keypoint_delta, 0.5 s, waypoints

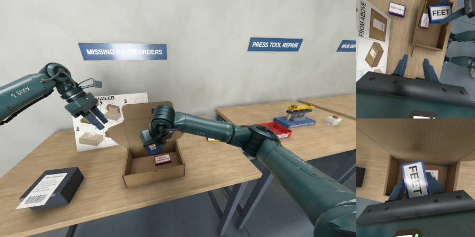R -108 342 391, -31 85 42, 84 4 55, 54. L -310 253 416, 40 91 7, 22 -2 -98, 40. Base. Camera 490, 0 48 88, 100 0 0

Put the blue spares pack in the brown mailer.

R445527500506502502497498500 L507501510501500501501499501 B500500500
